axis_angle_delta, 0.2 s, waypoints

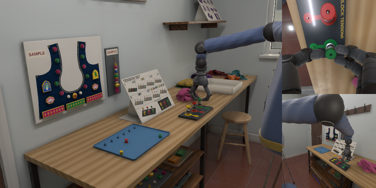R 726 -637 66, 0 0 -100, 99 -11 0, 26, tips 0 -25 159, 15 24 160, -15 24 160. Camera 3 915 581, 61 -75 -26, -78 -62 -4

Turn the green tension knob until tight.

position: 0.1 -0.1 0.1; rotation: 0.00 0.00 1.00 23.5; gripper: 2.6; thumb: 0.0 0.0 0.0; index: 0.0 0.0 0.0; middle: 0.0 0.0 0.0
